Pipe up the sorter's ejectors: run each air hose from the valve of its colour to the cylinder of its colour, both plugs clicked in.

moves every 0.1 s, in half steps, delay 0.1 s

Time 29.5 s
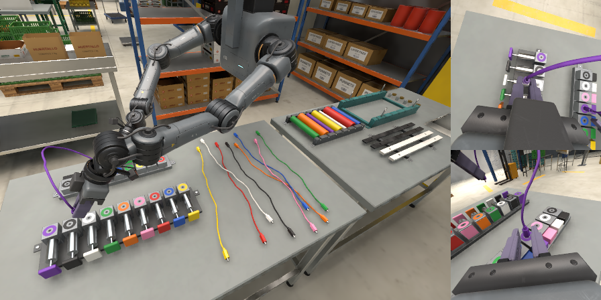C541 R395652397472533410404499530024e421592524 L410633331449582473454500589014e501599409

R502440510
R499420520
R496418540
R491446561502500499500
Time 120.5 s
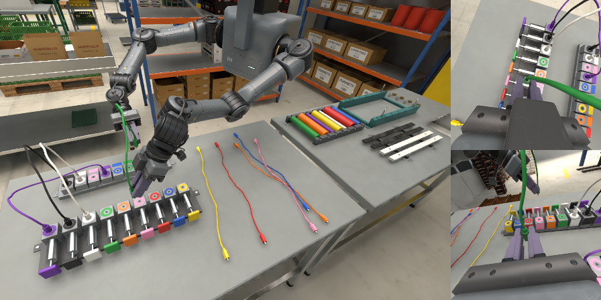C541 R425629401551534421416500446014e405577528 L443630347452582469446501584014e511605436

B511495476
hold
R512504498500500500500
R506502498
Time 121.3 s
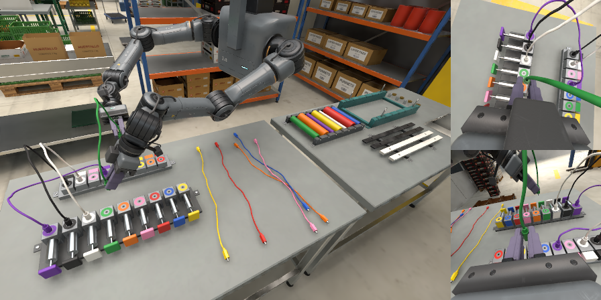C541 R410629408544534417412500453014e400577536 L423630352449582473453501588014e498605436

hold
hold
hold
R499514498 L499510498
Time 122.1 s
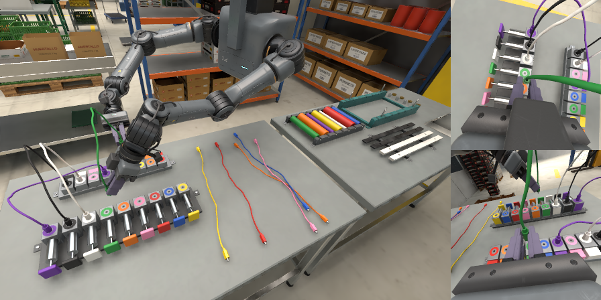C541 R409638407544534417412500453014e401581534 L422637351450582473453501588014e498606436

R515548471 L473538485501500502500
R514528469 L470520482
R512514474 L474512486
R508506486 L485506495
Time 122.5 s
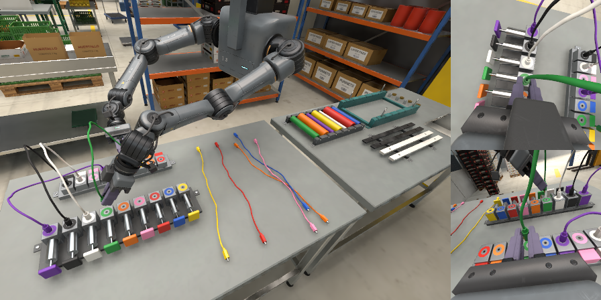C541 R412647401544534417412500453014e406588527 L417644348449582473453500588014e497603434

hold
R500500500 L500500500
hold
hold
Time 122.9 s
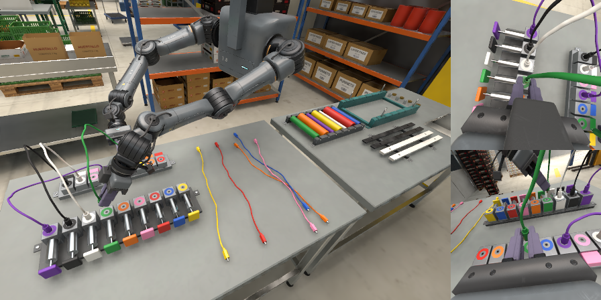C541 R413648400544534417412500453014e407589525 L415645348449582473453500588014e497601433

hold
hold
hold
hold
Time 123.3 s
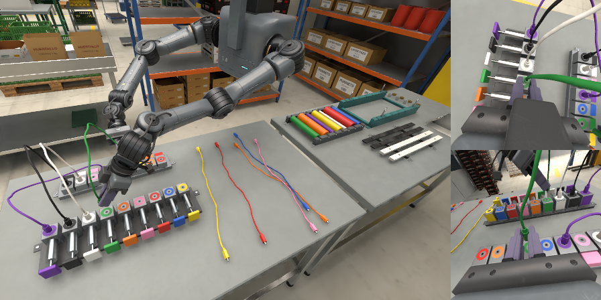C541 R413648400544534417412500453014e407589525 L415645348449582473453500588014e497601433

R499516498 L502516499
R499530498 L504530499499500498500
R503530501 L504530499
R500520500 L502522499
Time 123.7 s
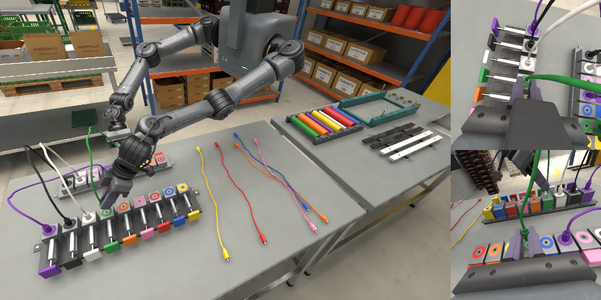C541 R413652400544534417412500453014e408591524 L416649348450582473453501588014e497602433

R497514499 L498514501
R498512501 L498510501
R503514503503502501500 L503516503502500499500
R504516505 L505522507503500497500
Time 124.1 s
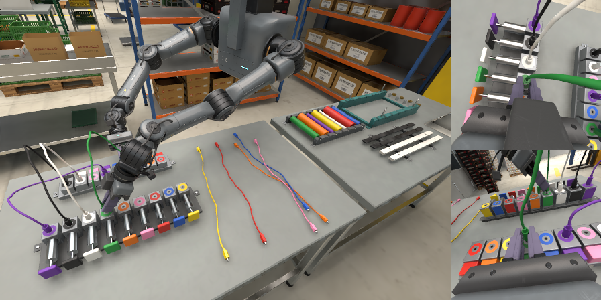C541 R413655400544534417412500453014e410594523 L416652348450582473453500588014e498602432

R501512504502500499500 L505520507
hold
hold
hold
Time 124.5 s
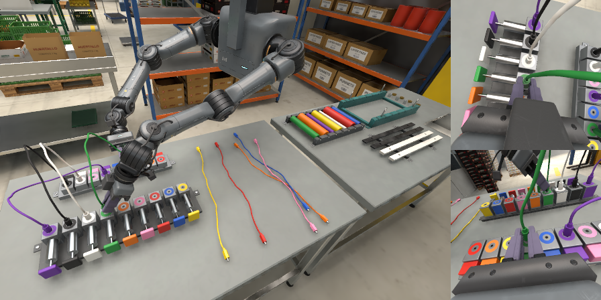C541 R413656400544534417412501453014e410594523 L416653348450582473453500588014e498603433

R505518507505500502500 L508524510505500496500
R505526509507500502500 L509534514506500493500
R507534512 L512546519
R508540516509502501500 L515554522506500493500
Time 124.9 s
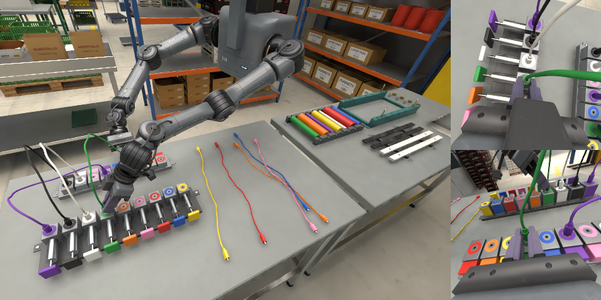C541 R413656400544535417412501453014e410594523 L416653348450582473453500588014e498603433

R511546517 L515560524509500490500
R511550517511502502500 L516564526
L519560527
hold
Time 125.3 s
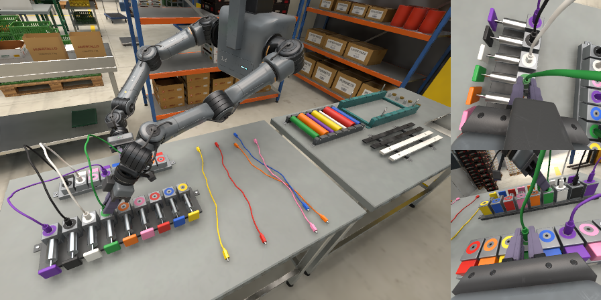C541 R413657400544535417412501453014e410595523 L416655348450583473453501588014e498604433

L516556526
hold
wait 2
R504520509504502500500 L509528512505500496500
R500504500500500500500 L503504501500500500500
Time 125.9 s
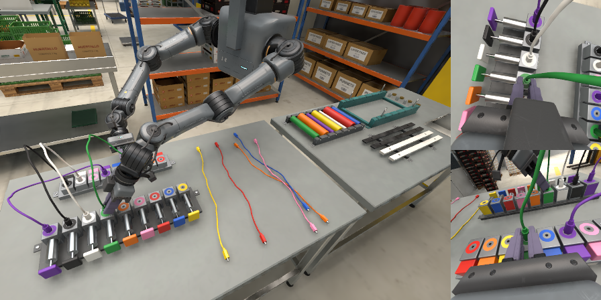C541 R413658400544535417412501453014e410595523 L416655348450582473453501588014e498605434

R497496497499500503500 L499496496498500501500
R496494495 L498492494
R496492495498500501500 L498490494
L498490494499500503500
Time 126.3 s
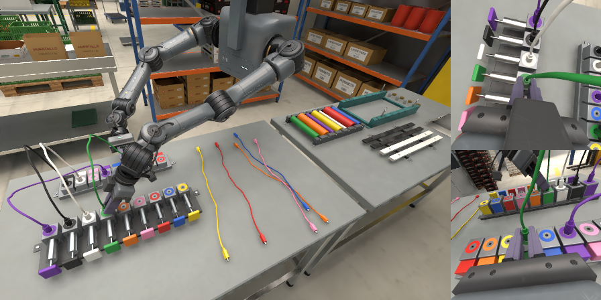C541 R413658400544535417412500453014e411595522 L416655348450582473453500588014e498603432

hold
hold
R497498497500500500500 L499498496500500500500
hold
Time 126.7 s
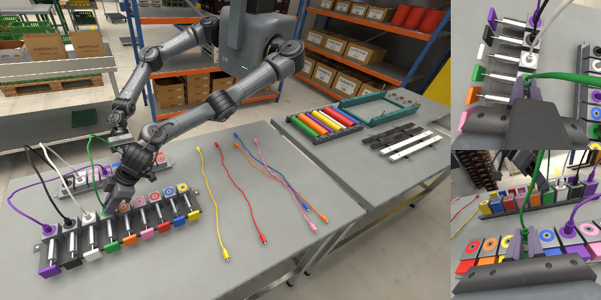C541 R413658400544535417412500453014e411595522 L416655348449582473453500588014e498603432

hold
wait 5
R499498496500500500510 L499498496500500500510
hold
hold
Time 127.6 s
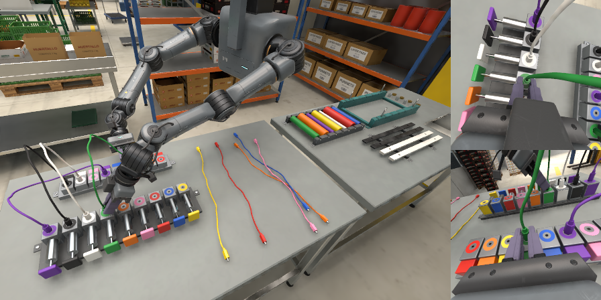C541 R413658400544535417412500453014e411595521 L416655348450582474453500588014e498602431

hold
hold
hold
hold
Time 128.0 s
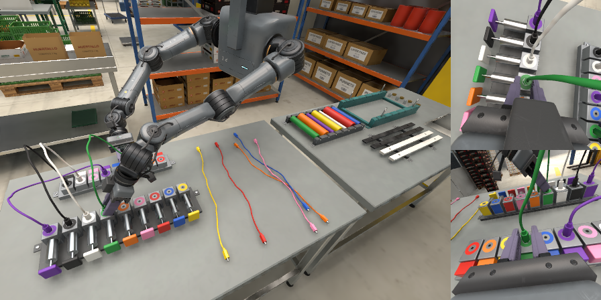C541 R412657399544535417412500453024e411595521 L415654347449582474453500588024e498602431

R497500510498500501500 L507498506498500501500
R489492517 L514488508
R483482528 L526482514
R480472537 L537474518
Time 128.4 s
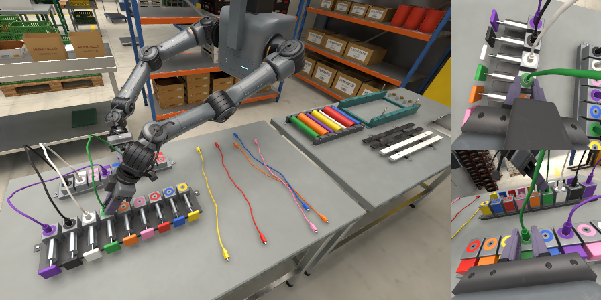C541 R412657400544534417412499453024e410594523 L417654348449582473453500588024e498605434

R487460535501500497500 L530464518497502499500
R504452522506500493500 L514458510492504497500
R528446524520496484500 L512456498480514486500
R556446541536492471504 L519456493463526475504
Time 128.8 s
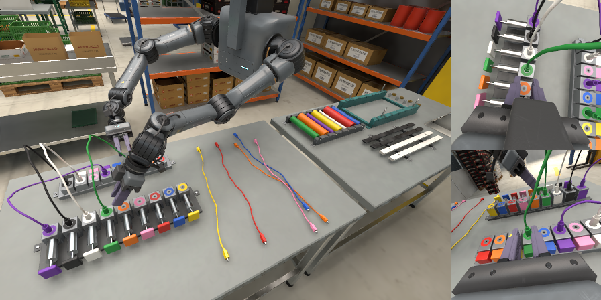C541 R409648408545535417412502453024e404588532 L423646352450581471455503589024e500611439

R572456554547492465500 L523468498454532468500
R576472561552492468500 L524480502452536465500
R575480562555494475500 L523486500454538462500
R574484560557496481500 L523488498455538461500e545528472
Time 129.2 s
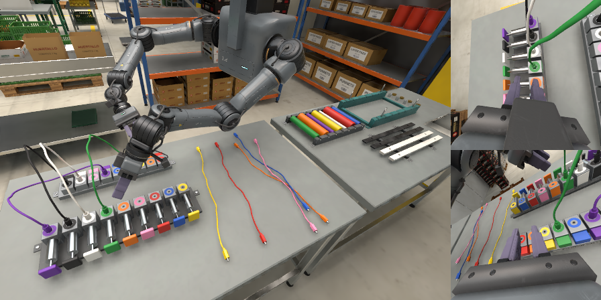C541 R422639417556545431417533454024e400576537 L427638351458580458476536590024e507618436

R574488560558498484500 L522492500458540458500e546522470
R572492560559498491500 L522496502460540457500
R561496554552500495500 L519496499467534463500
R545498541538502499500 L515496499476526471500
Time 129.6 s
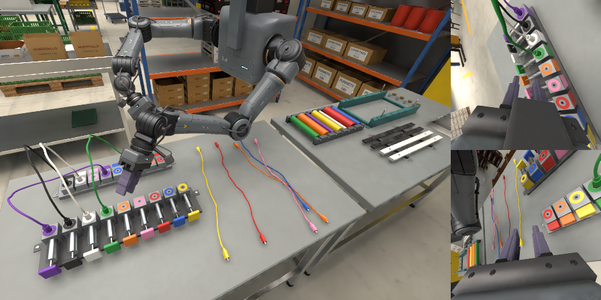C541 R438635431565562455424560473028e399565536 L432636351468575442519565574028e518624429

R526498524524500502500 L507496502487516482500
R511500511 L503498501495506493500
R503500501
hold
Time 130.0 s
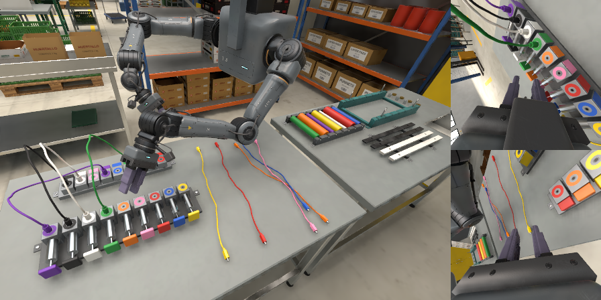C541 R446635439565571471424565489028e400561533 L435635351471571436543569558028e523624424

hold
hold
B500500501
B497502508
B493504520
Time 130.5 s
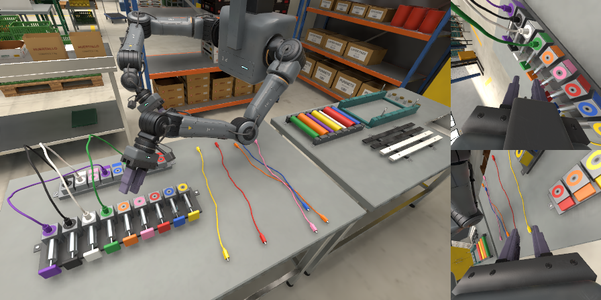C541 R446635438565571472425565489028e400561533 L435635351472571436543569558028e523624424

B488505533
B483506545
B479507555
B477509563
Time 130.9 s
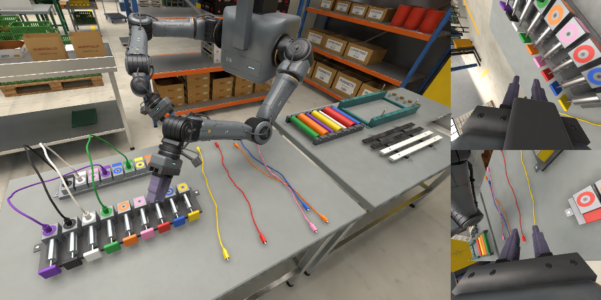C541 R463634431568571479426565480028e405561522 L462635343479571433536569562028e538624426

B475511569
B474513572
B474514573
B475514571
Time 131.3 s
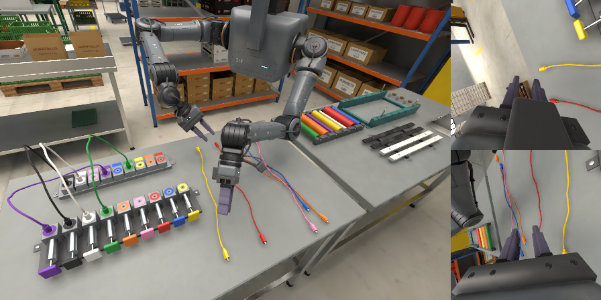C541 R496634424571571494432565465028e419561501 L514635337494571430521569569028e569624434

B477513566
B480512560
B483510551
B486509541
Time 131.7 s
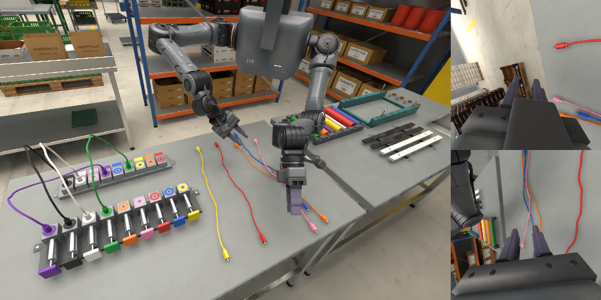C541 R528635422570571509441565452028e438561481 L563635341508571430507569572028e598625448

B490506529
B495503515
hold
hold
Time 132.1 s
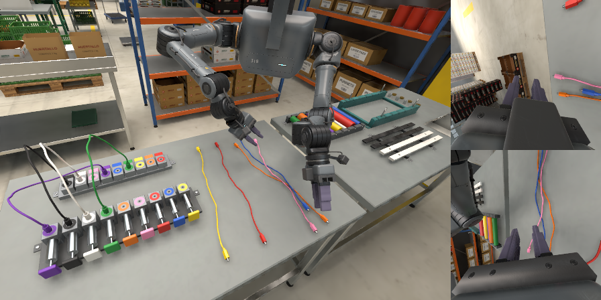C541 R540635423569571514445565448028e447561474 L581635345513571431502569572028e610625456

hold
hold
hold
hold
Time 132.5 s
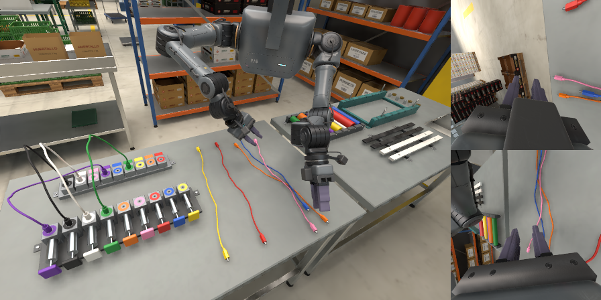C541 R539635423569571514444565448028e447561474 L580635345513571431502569572028e610624456

hold
R504504516507502508500 L503502503500508489500
R510508537517502517500 L508502503499518475500
R517514558525504527500 L515506505500528460500
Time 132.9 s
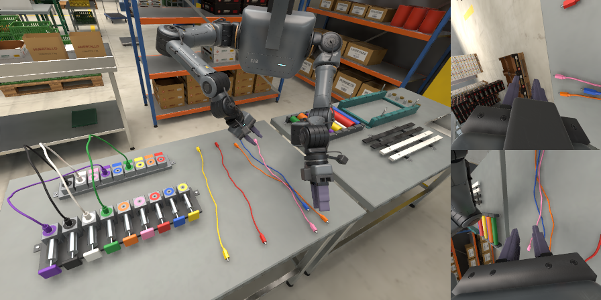C541 R539635424568572515443564450028e448561474 L580635345514571431506569572028e611625456

R519520572529508538500 L516508509501536451500
R518520577528510545500 L517514511503538445500
R516520577524510547500 L516518509504540443500
R515524573520512548500 L515520507507540444500
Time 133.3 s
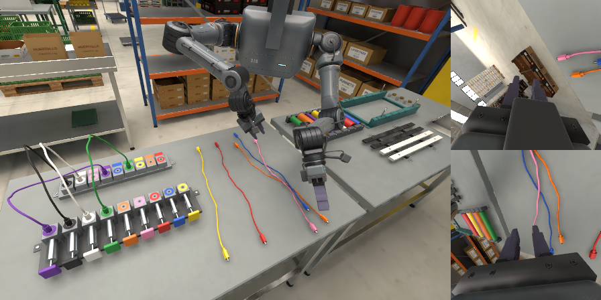C541 R544639441544585529421552468028e456557469 L584638347522564426553556564028e623624455

R514528572515514550500 L514526510507540446500
R515538573509514552500 L514536510509542445500
R516548571505514552500e598498470 L514548510510540447500e535500508
R513562557502512544500 L511564507509532456500
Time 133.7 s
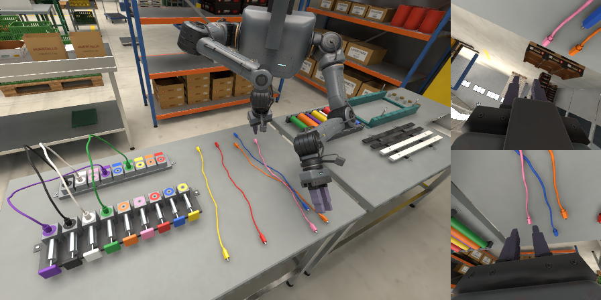C541 R546645456517592534405525480028e471554463 L586644349524559423585525546028e634622455

R509572541499508532500 L508574505507524467500
R505564524498504518500 L503564503504514483500
R501548508 L503548501
R499524498 L497526499
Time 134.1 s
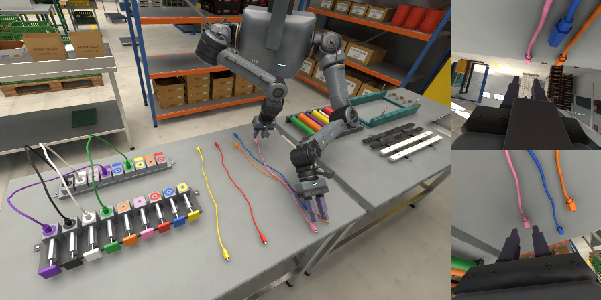C541 R549661466495594534401500487028e488560458 L589659350524557422596500530028e638623457

hold
L500498500500500500500
R500500500
hold
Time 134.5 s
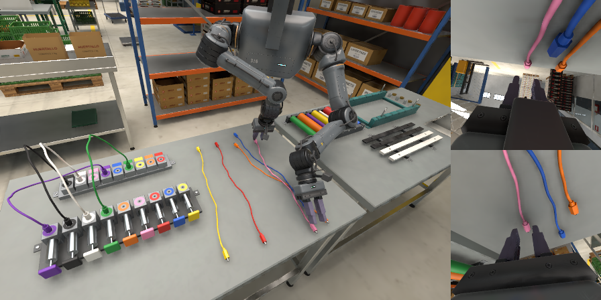C541 R549663465495594534401500487028e489562458 L589661350524557422596500529028e637624457

hold
hold
R498512511502494499500 L498512501500496500500
R497524520502488499500 L494524500500494500500
R497528516 L494528502
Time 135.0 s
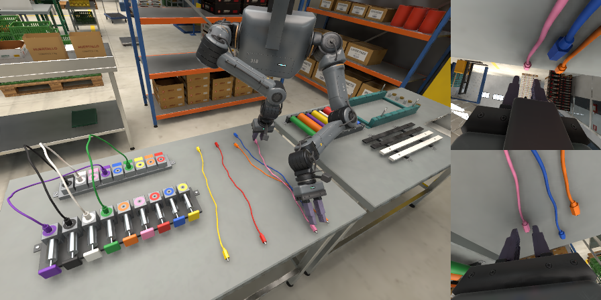C541 R548665467495594534401500483028e489563458 L588663350526557422595500531028e636624457

R500528506 L498528501
R501522502 L502524499
R500516500 L500518500
R499514498 L498512501
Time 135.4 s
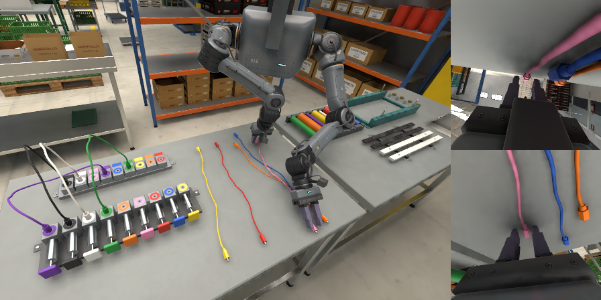C541 R548670468494594534402500481028e490566458 L588669350526557422595500532028e634624457

R500512500 L500510500
R500506500 L500506500
hold
hold
R500504500500498500472 L501504502500500500472
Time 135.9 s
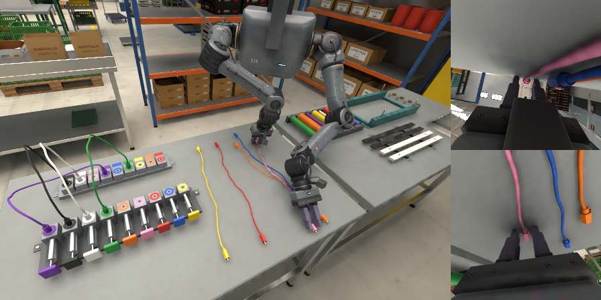C541 R548672468494594534402500481028e491568458 L588670350526557422595500532028e633625457

hold
hold
R500502500
hold
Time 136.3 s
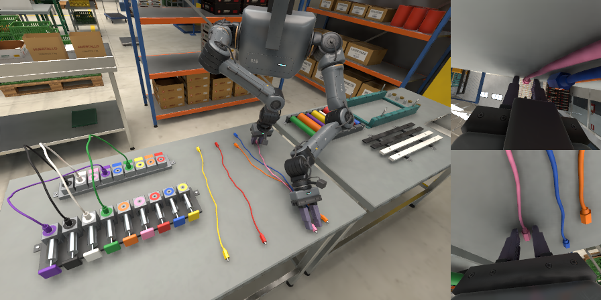C541 R548672468493594534402500481028e491567458 L588670350526557422595500532028e634625457

hold
hold
hold
hold
hold
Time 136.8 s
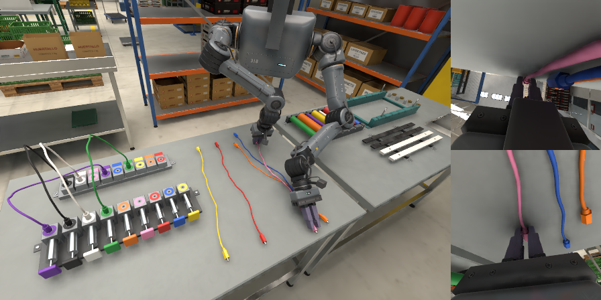C541 R548672468493594534402500480014e491567458 L588670350526557422595500532014e634625457

R498476501 L498476501
R496444500499502498500 L497444499501498502500
R488410490500502494500 L489406493498494511500
R480390480500500489500e437426515 L473388491498490522500e490492491
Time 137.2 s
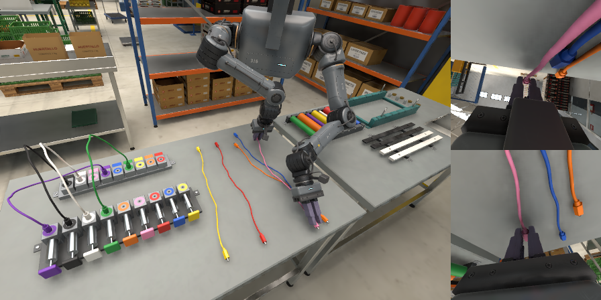C541 R548666468494594534402501481014e489564458 L588664350526557422595501533014e635623456

R463392469499502479500e410430528 L453392488496484536500e462498489
R449404461498502471500 L438406489494478547500e440500488
R443420455496502467500 L428422491495474555500
R442434449492504469500 L426436491497472559500
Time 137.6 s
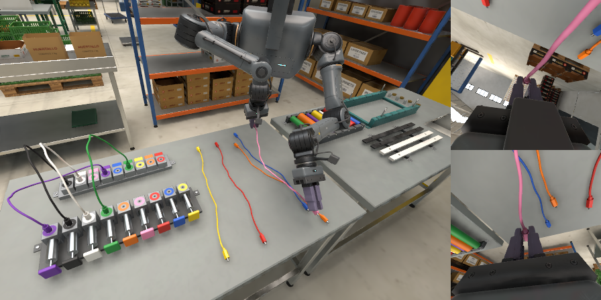C541 R539640460512594531403519482014e469550464 L576639348518562424584531545014e628623454

R442444447487504466500 L427444493499470560500
R436450445485504465500 L424446497502470561500
R431454443482504468500 L420452502506468560500
R433456442479504472500 L419454507507468559500
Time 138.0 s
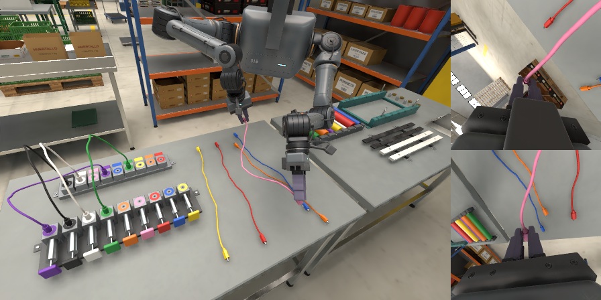C541 R525628448537590521411541482014e445547479 L559626347504568427548563561014e609621453

R436460443477504472500 L423460512511466558500
R438464442473506474500 L427466515513466557500
R435468441470506477500 L426468519517466556500
R436472443471506481500 L429472522518468553500
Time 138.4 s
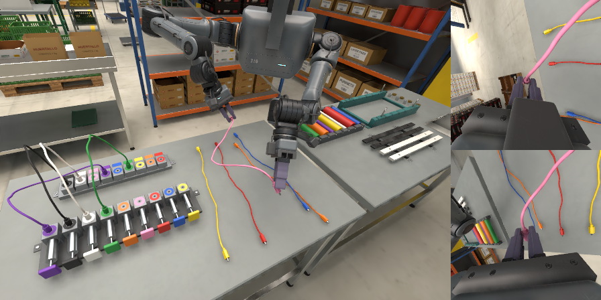C541 R512620437554584505419553477014e430550494 L544618349493573432506569572014e591615453

R446480454478506487500e473508542 L443478519516474541500e442470511
R463486469484504491500e482502530 L463488516512480527500
R484494485490502495500 L482494509507490512500
L496498501501498504500
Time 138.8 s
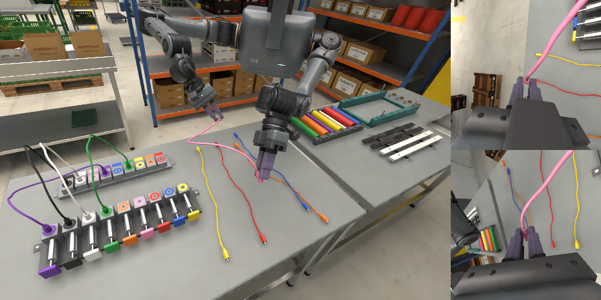C541 R500615427563577489424557470014e423552504 L531614353482576438469555577014e579609455

R502500499 L500500500
hold
hold
hold
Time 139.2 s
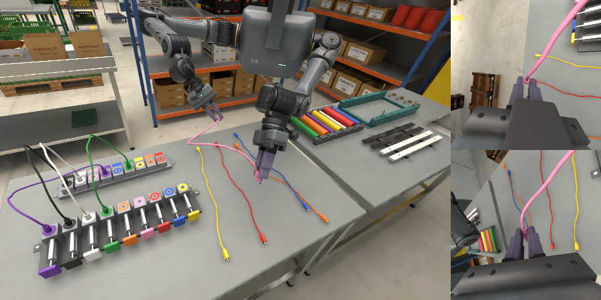C541 R499615426563577487424557469014e423552504 L530613354481576438467554577014e578609455

hold
hold
hold
hold
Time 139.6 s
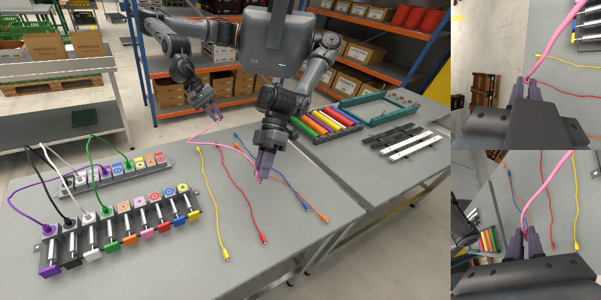C541 R499615426563577487424557469014e423552504 L530613354481576438467554577014e578609455

B503497496
B512490486
B523480472
B532470461
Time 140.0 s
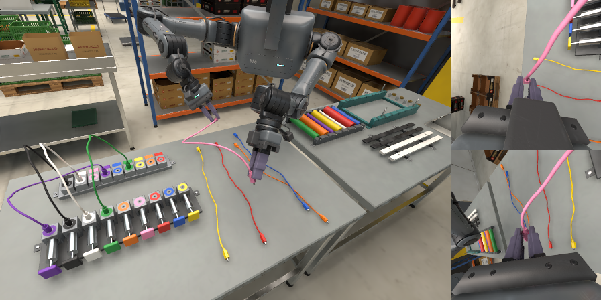C541 R496615426563577486424557470014e420552505 L526614353480577439469554578014e574609453

B538465454
B539464453
B535468457
B527475466
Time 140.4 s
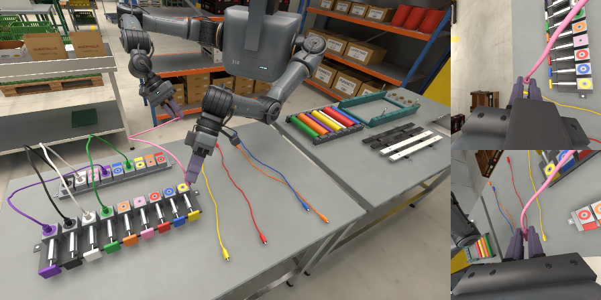C541 R462615423560577478420557481014e399552512 L482613347472576442480554581014e545609440

B516485479
hold
hold
hold
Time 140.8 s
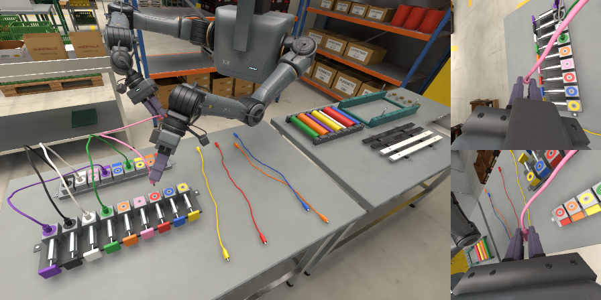C541 R446615425559577474419557487014e388552518 L460613347468576444485554583014e529609435

hold
hold
hold
hold
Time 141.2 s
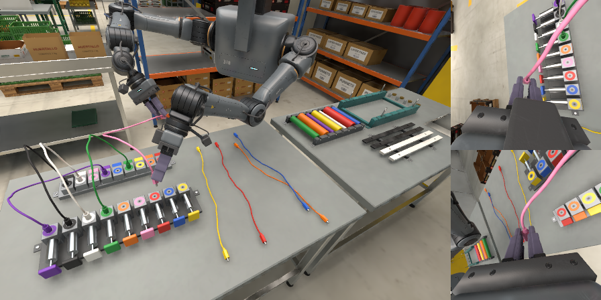C541 R446615424559577474419557486014e389552517 L460613347468576444485554583014e529609435

hold
hold
Le509506495
Le522512490
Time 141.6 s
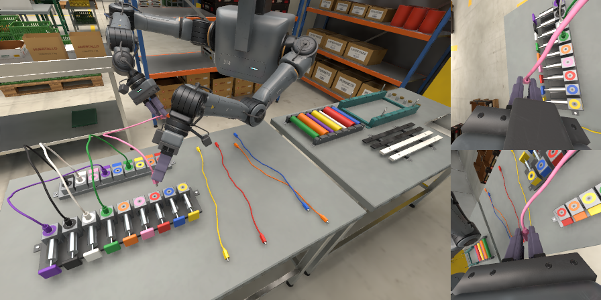C541 R446615424559577474419557486014e389552517 L460613347468576444485554583014e529609435

Le527516488
Le527514488
Le524512489
Le522508490
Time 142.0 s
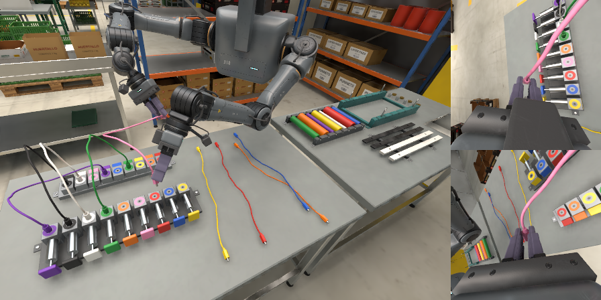C541 R446615424559577474419557486014e389552517 L461614347468577444485554583014e535612432

Le520506490
Le515502490
Le513500489
Le512496487
